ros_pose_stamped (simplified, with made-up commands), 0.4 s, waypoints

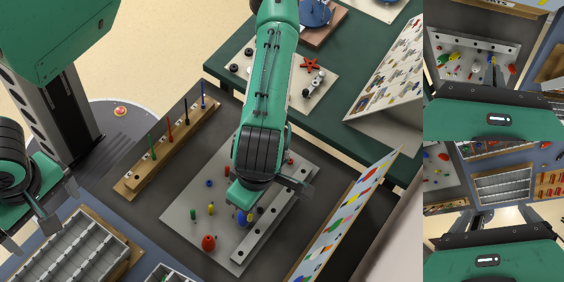R 452 -344 1063, 0 0 -100, 0 -100 0, 110. L 659 -58 895, 0 0 -100, 0 -100 0, 4. Base. Camera 858 -423 1797, -33 41 -85, 79 61 -2
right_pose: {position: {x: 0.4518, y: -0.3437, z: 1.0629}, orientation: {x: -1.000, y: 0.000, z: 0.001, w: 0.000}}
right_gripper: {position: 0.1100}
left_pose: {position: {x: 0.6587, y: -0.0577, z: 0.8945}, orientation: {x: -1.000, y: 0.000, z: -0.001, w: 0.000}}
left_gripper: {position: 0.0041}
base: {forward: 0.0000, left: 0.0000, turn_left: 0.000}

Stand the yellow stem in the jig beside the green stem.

right_pose: {position: {x: 0.4519, y: -0.3436, z: 1.0630}, orientation: {x: -1.000, y: 0.000, z: 0.001, w: 0.000}}
left_pose: {position: {x: 0.4971, y: -0.0918, z: 0.8926}, orientation: {x: -1.000, y: 0.000, z: 0.000, w: 0.000}}
left_gripper: {position: 0.0001}
base: {forward: -0.0001, left: 0.0000, turn_left: 0.000}
